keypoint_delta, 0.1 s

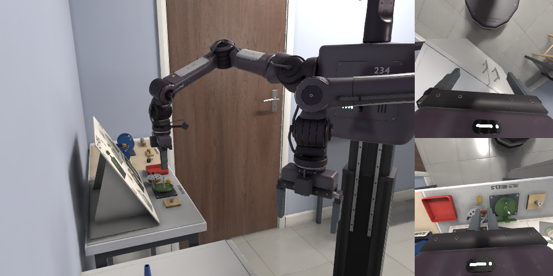R -171 405 1104, 1 100 0, 32 0 -95, 14. L 216 371 635, 0 100 0, 81 0 -59, 110. Base. Camera 486, -1 27 96, 100 2 0

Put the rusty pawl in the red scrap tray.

R482500546504500487495500513 L500500500 B500500500
